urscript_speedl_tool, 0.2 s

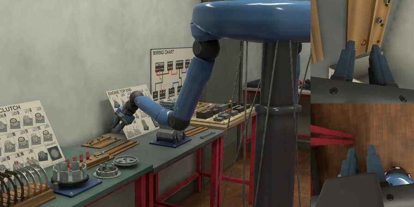R 653 425 2146, 7 86 51, 89 18 -42, 17. L -209 484 2070, -52 79 32, -68 -61 41, 25. Base. Camera 1349, 0 17 99, 100 0 0

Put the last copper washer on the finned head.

speedl(in_tool([0.000, 0.000, 0.000, 0.00, 0.00, 0.00]), a=5) # right
rq_move(208) # right
speedl(in_tool([-0.033, 0.018, 0.029, -0.26, 0.10, 1.36]), a=5) # left
rq_move(187) # left
set_base([0.000, 0.000, 0.00])
